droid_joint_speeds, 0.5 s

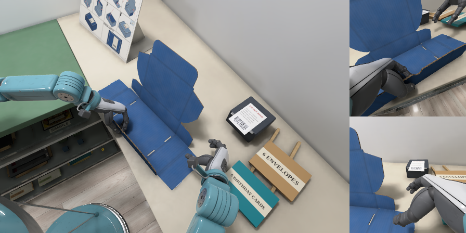R joints 31 26 -12 94 44 -61 49, 596 -209 74, 14 69 -71, 94 -31 -12, 78, tips 15 1 124, 21 93 125, 4 93 125. L joints 51 31 -58 99 50 -66 51, 488 65 23, -30 -34 -89, -95 21 24, 0, tips 18 -39 122, 25 -51 123, 4 -52 123. Torso joints 285. Base. Camera 371 -274 644, 40 31 -86, 64 -76 2

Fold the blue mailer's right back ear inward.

[-0.02, -0.16, -0.10, -0.03, -0.22, 0.08, 0.09, 0.18, 0.000, 0.000, 0.000, 0.000, 0.000, 0.000, 0.000, 0.000, 0.000, -0.01, -0.01, -0.01, -0.02, -0.01, 0.02, -0.01, 1.00, 0.000, 0.000, 0.000, 0.000, 0.000, 0.000, 0.000, 0.000, 0.000, 0.000, 0.000, 0.000, 0.000]
